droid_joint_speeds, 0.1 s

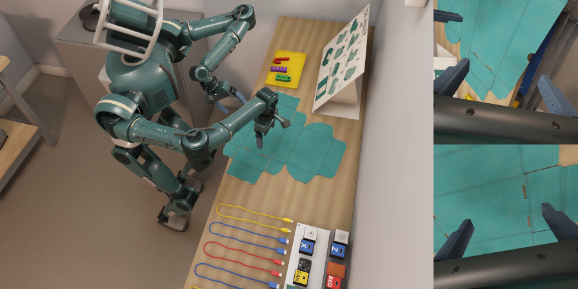R joints 95 10 -95 72 -84 87 72, 516 -7 85, 0 0 -100, -17 -99 0, 102. L joints 101 28 -105 143 -128 96 29, 361 88 99, 64 2 -76, -76 -3 -64, 103. Torso joints 355. Base. Camera 702 -816 1198, -26 52 -81, 94 33 -9

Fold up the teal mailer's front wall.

[-0.26, -0.01, -0.15, 0.01, -0.19, -0.26, 0.03, 0.35, -0.24, -0.06, -0.29, -0.06, -0.42, -0.03, 0.11, 0.39, 0.001, 0.000, 0.000, 0.00]
